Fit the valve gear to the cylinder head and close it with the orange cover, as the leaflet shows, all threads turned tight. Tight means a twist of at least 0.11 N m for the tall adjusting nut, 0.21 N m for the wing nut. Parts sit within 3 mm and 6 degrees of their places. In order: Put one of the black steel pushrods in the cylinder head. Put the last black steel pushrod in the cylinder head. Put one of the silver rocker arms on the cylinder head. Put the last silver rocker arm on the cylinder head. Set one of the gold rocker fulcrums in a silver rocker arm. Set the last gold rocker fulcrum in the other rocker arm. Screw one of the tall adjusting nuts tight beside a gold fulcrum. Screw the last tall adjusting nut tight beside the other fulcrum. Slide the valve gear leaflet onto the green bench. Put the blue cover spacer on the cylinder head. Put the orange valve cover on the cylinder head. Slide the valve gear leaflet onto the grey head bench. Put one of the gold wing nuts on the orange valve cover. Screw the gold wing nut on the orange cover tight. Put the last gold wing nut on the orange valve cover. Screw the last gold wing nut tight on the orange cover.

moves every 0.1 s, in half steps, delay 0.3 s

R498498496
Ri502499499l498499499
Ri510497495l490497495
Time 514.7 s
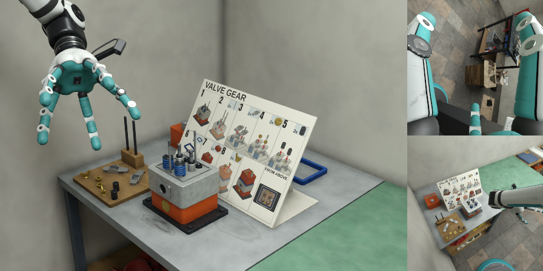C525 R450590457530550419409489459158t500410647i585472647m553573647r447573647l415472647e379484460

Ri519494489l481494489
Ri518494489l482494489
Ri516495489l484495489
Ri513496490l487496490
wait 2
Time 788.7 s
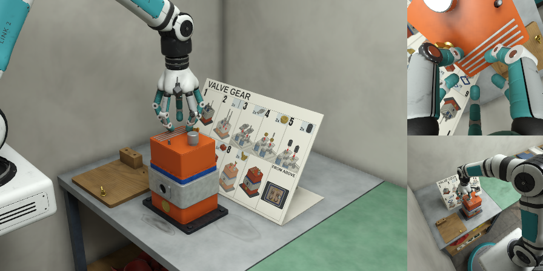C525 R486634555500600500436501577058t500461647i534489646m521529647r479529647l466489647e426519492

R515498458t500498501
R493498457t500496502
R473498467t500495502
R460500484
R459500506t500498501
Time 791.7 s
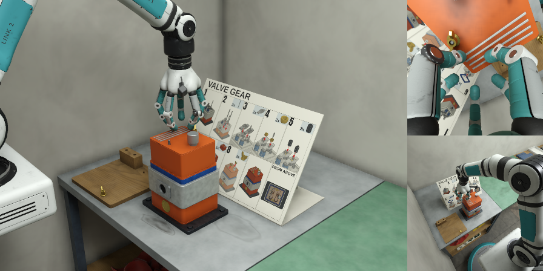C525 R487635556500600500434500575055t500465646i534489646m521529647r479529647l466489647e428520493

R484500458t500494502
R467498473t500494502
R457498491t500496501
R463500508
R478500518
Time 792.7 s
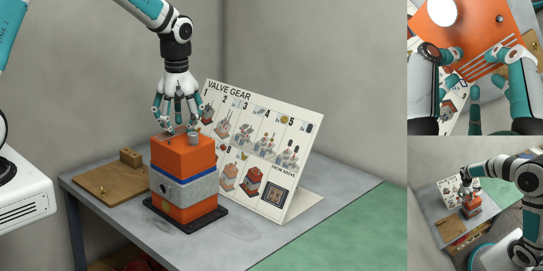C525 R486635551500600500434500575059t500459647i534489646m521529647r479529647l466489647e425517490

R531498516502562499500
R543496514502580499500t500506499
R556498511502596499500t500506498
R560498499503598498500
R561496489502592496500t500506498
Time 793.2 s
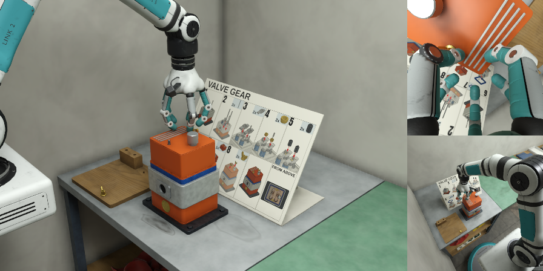C525 R490635556500600499471501596057t500462647i534489646m521529647r479529647l466489647e429521494

R557496478501586497500
R551496472501576497500t500507498
R538496475500546496500
R526498482500514496500
Rt500510497
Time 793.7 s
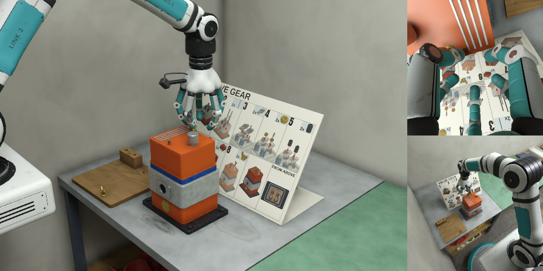C525 R501635556498600500558501581057t500462647i534489646m521529647r479529647l466489647e435525495

R519498484
Rt500512496
R514498489t500510496i503499500m501502500r499502500l497499500
R503498501
R497488507
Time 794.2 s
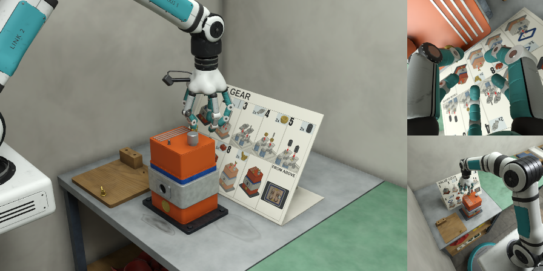C525 R503635555499600500576501565059t500460648i534489646m521529647r479529647l466489647e436525495

R499470505i501500500
R493458500508496490500
R479464492522500475500t500503499
R462476491536504462500t500495502
R451486492541504459500t500492503
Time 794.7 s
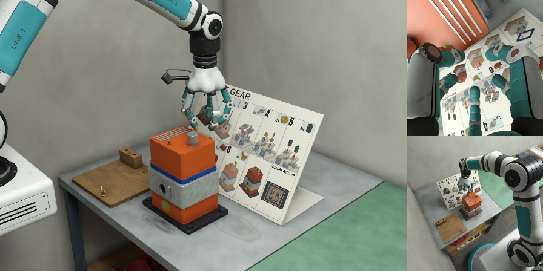C525 R503633556500600500575500566058t500466645i537488647m522531647r478531647l463488647e435524495

R445496491543504460500
R434500491538504470500
R408496490526506489500
R387494491516506504500
R380496491512504512500
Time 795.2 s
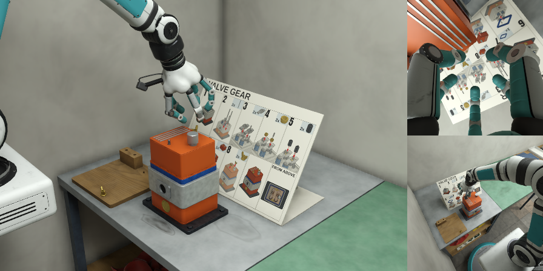C525 R493627556531590530570456557060t500463646i537488647m522531647r478531647l463488647e415510479

R379500489509504515500
R380504491506504517500
R382514494501504521500
R387528495490504527500
R403548498476504531500
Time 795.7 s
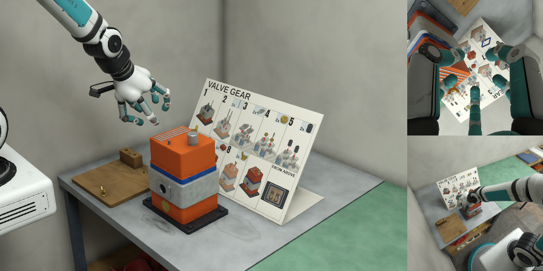C525 R464627554533584543573449545060t500462647i537488647m522531647r478531647l463488647e399506465

R427570499457506533500
R448588503447506532500
R467604503454504525500
R479614501468502517500
R489618497482502509500
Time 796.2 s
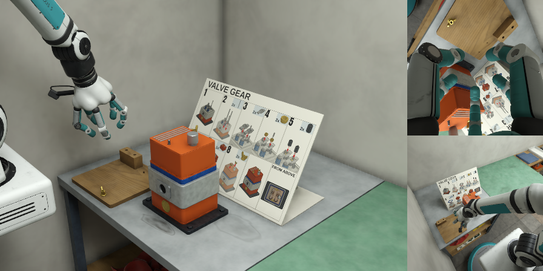C525 R435637552514595527585475547060t500462647i537488647m522531647r478531647l463488647e398506469

R495602496493502504500
R498556497
hold
hold
hold
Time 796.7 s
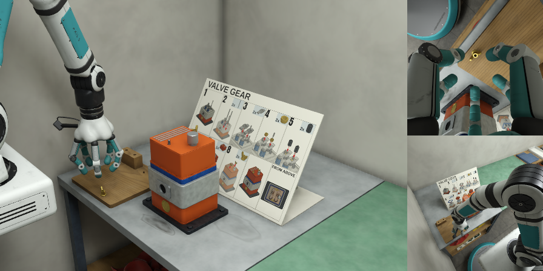C525 R429668552500600500588500547060t500462647i537488647m522531647r478531647l463488647e410519502

R502520496t500503500i498501500m499497500r501498500l503501500
R504544495t500505500i495501500m497495500r503496500l505502500
R504550495t500505500l505502500
R502542496500498500500t500505500i495501500m497496500r503496500l505502500
R501532497t500505500i495502500m497496500r503496500l505502500
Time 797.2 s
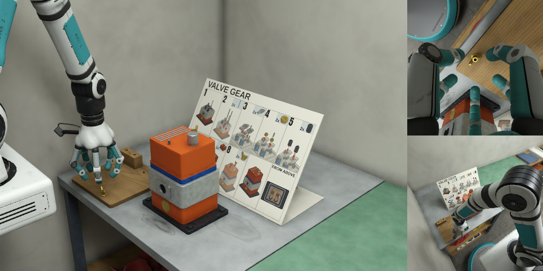C525 R429672552500600500588500547060t500462647i537488647m522531647r478531647l463488647e411520504

R501524497t500505500i495502500m497496500r503496500l505502500
R500516496t500505500i495502500m497496500r503496500l506502500
R499508498t500505500i495502500m497495500r503496500l506502500
R499502498t500505500i495502500m497496500r503496500l506502500
Rt500505500i495502500m497495500r503496500l506502500
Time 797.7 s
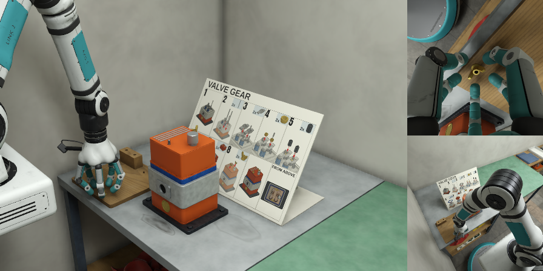C525 R430683551500600500588500548045t500470647i530490647m518525647r482525647l471491647e415527512

Rt500505500i495501500m496495500r503496500l506502500
Rt500505500i495501500m496495500r503496500l506502500
Rt500505500i495502500m496495500r503496500l506502500
Rt500505500i495502500m496495500r503496500l506502500
Rt500505500i495502500m496495500r503496500l506502500
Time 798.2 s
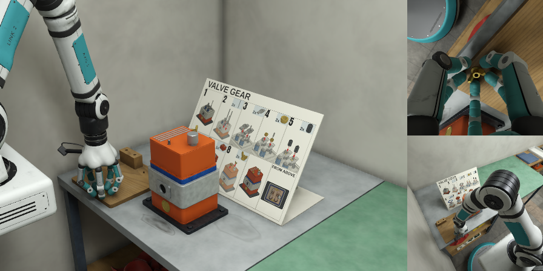C525 R430684552500600500588500548030t500478647i523493647m514518647r486519647l479493647e415528513

Rt500505500i495502500m496495499r503495500l507502499
Rt500505500i494502500m499499499r504495500l507502499
Rt500506500i499500500r501499500l507502499
Rt500506500i500500499l502501499
Rt500506499
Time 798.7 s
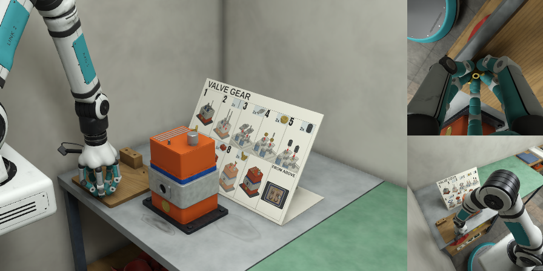C525 R430684552500600500588500548017t500484647i517494647m509513648r489515647l486496648e415528513

Rt500507499
Rt500504497i493503497m496495497r504493496l509503496
Rt500506496i489504495m494491495r507489494l513504494
Rt500508494i486505493m491488492r509486492l517505491
Rr508488492
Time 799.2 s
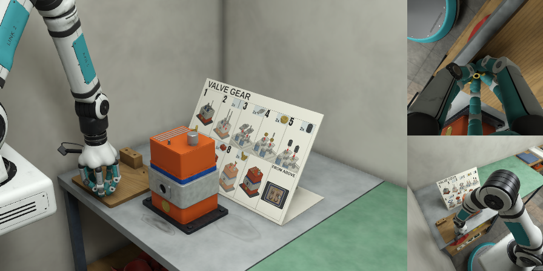C525 R430684551500600500588500548012t500492648i516494647m509514647r490514648l488496648e415528513

hold
Rt500508495
hold
Rr508489493
R501494497
R501474497
R501446497
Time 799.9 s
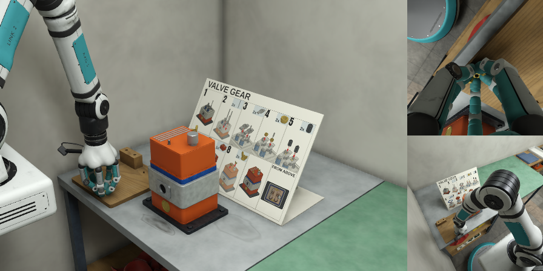C525 R430684552500600500588500548009t500492646i511496645m509512647r492513647l490497648e415528513

R501410497503496498500
R502382496505490497500
R505372492511486496500
R508376490518482491500
R513388487527476484500
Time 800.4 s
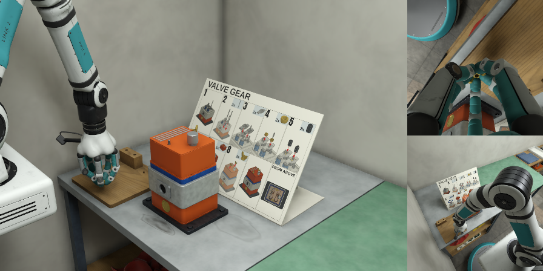C525 R430673552501600501587499549010t500492646i511496645m509512647r492513647l490497648e412521505

R520400486533472478500
R529410482531466474500
R550418475516452469500
R568432469502442464500
R578458467492440463500
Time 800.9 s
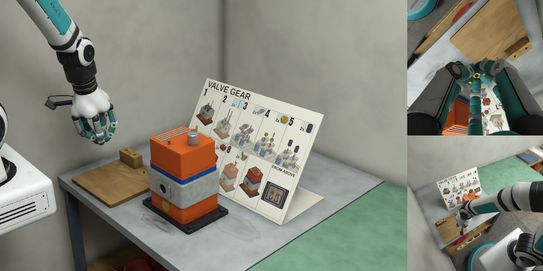C525 R433643550509598520577481561010t500492646i511496645m509512647r492513647l490497648e399506471

R584480466488440461500
R584492466485440460500
R582500465484444458500
R577504465480446463500
R574504467472446473500
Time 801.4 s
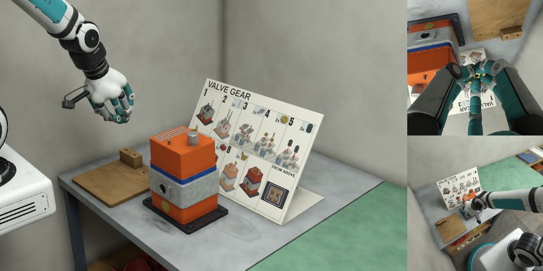C525 R452625542525590536522459588010t500492646i511496645m509512647r492513647l490497648e391505454

R570504472466450483500
R559504478456452505500
R551502483447456528500
R539512488449458535500
R528522492460458534500
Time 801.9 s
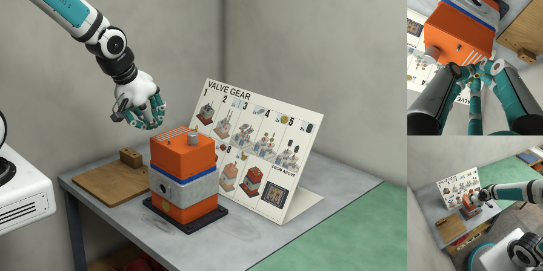C525 R472626534532589532464480591010t500492646i511496645m509512647r492513647l490497648e395505460

R516516495478474522500
R504504495492492507500
R497498495
hold
hold
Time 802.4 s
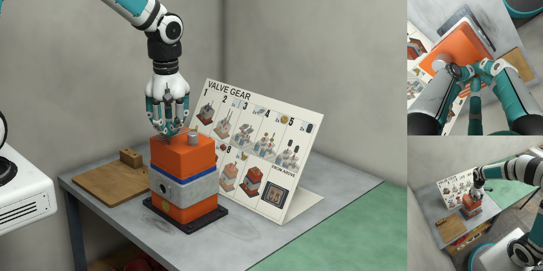C525 R481630531500600501434500575010t500492646i511496645m509512647r492513647l490497648e416510476

hold
hold
R499500498
hold
hold
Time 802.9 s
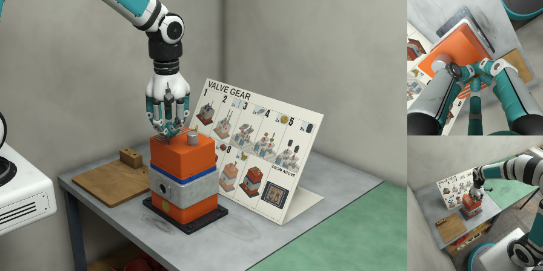C525 R481630530500600500434500575010t500492646i511496645m509512647r492513647l490497648e416510476

R501498497
hold
R500500496m490490492r508490493
R500506496
R500512496
R500512496
R500510496
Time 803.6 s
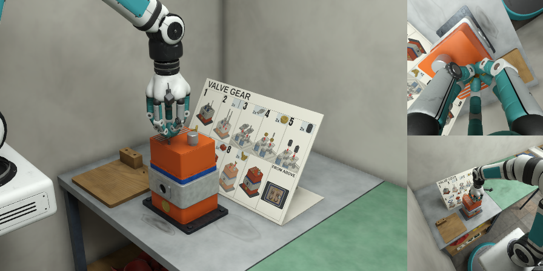C525 R481630531500600500434500575010t500492646i511496645m509512647r492513647l490497648e416510476

R498510497
R499510498
R499506498
R501502497500510500500
R501502497500532500500
